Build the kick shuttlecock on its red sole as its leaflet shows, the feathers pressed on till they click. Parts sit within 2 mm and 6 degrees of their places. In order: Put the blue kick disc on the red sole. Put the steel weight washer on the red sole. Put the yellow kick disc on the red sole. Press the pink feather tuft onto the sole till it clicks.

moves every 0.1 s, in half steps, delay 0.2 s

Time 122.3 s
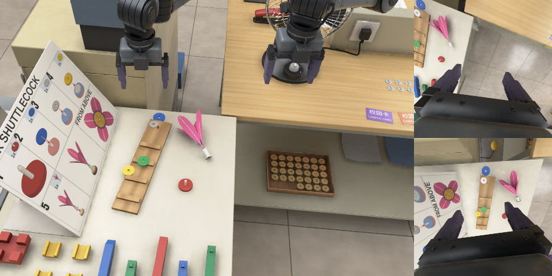C551 R469678432500600500600500508094e512639510 L557660423500600500600500508094e617632483

R510576538500514500500 L558500447
R511586543500516500460 L561500442
R511588543500516500473 L556500445e503496490
R512588544500516500500 L542500459e499498496
R510586545498516501500 L527500473e498498497
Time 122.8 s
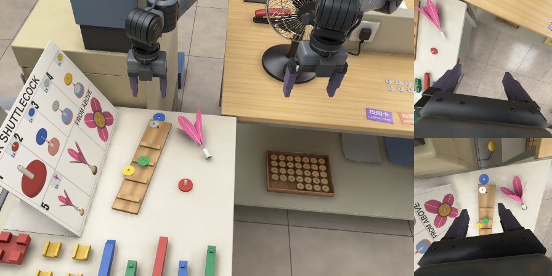C551 R471695440500600500600500498058e515638519 L569660411500600500600500508094e619631480

R509584541498514501500 L513500487e499500498
R509580534500510500500 L505500496
R504560518500506500500
R501538507500504500500
R498520501
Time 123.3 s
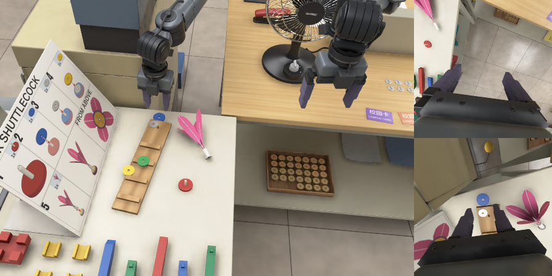C551 R474719452500600500599500484046e519636525 L576660405500600500600500508094e619630479

hold
hold
hold
R502512499
R502524499498500501500
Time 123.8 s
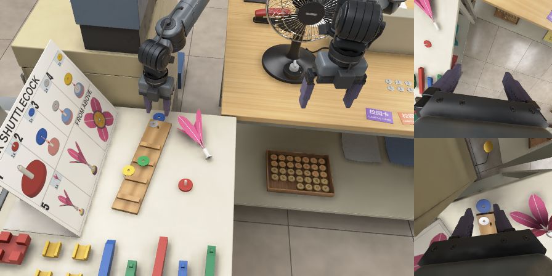C551 R474725453500600500598500483046e518637524 L576660405500600500600500508094e619630479

R500528500
R500524500
R500518500
R502512499
R500506500
